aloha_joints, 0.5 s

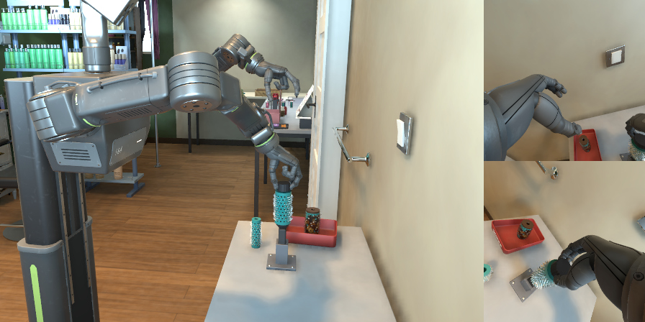R joints 106 9 -114 98 65 -54 80, 516 82 230, -2 0 -100, 92 39 -2, 25, tips 11 20 104, 20 57 105, 6 58 105, -9 34 48, -18 34 43. L joints 112 75 -85 129 68 -70 81, 495 242 451, 33 -33 -88, -93 -29 -24, 64, tips 13 -1 104, 19 -78 105, 6 -78 105, -8 -34 55, -18 -33 50. Torso joints 784. Base. Camera 600 -982 573, -18 95 -25, 98 18 1
[1.951, 1.310, -1.478, 2.247, 1.191, -1.222, 1.420, 0.80, 0.013, -0.001, 0.104, 0.019, -0.078, 0.105, 0.006, -0.078, 0.105, -0.008, -0.034, 0.055, -0.018, -0.033, 0.050, 1.851, 0.157, -1.997, 1.708, 1.128, -0.938, 1.398, 0.32, 0.011, 0.020, 0.104, 0.020, 0.057, 0.105, 0.006, 0.058, 0.105, -0.009, 0.034, 0.048, -0.018, 0.034, 0.043, 0.784, 0.000, 0.000, 0.000]

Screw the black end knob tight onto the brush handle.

[1.951, 1.306, -1.478, 2.248, 1.189, -1.225, 1.424, 0.80, 0.013, -0.001, 0.104, 0.020, -0.078, 0.105, 0.006, -0.078, 0.105, -0.008, -0.034, 0.055, -0.017, -0.033, 0.050, 1.863, 0.120, -2.008, 1.707, 1.106, -1.018, 1.551, 0.36, 0.011, 0.018, 0.104, 0.020, 0.059, 0.105, 0.006, 0.061, 0.105, -0.008, 0.034, 0.048, -0.018, 0.034, 0.044, 0.784, 0.000, 0.000, 0.000]
